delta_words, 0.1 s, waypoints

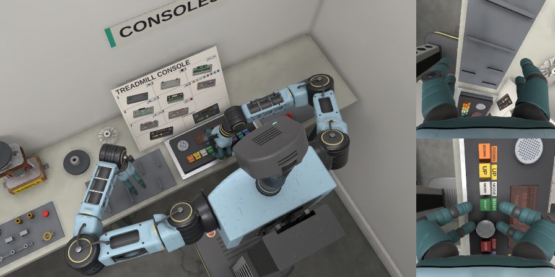R 19 1387 531, -34 93 -17, -45 0 89, 37, tips 19 -26 111, 19 26 111, -19 25 110, -19 -25 110. L -291 1311 397, 1 100 0, -68 1 73, 112, tips 18 66 131, 19 -66 131, -19 -66 131, -19 66 131. Base. Camera 1435, 0 92 38, 100 0 0

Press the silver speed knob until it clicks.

R up 14 away 2 tipaway 0 close 1t500500500i500500500m500501501r500499500 L down 1 near 1 tipaway 0t500499500i500500500m500500500r500499500 B500500500
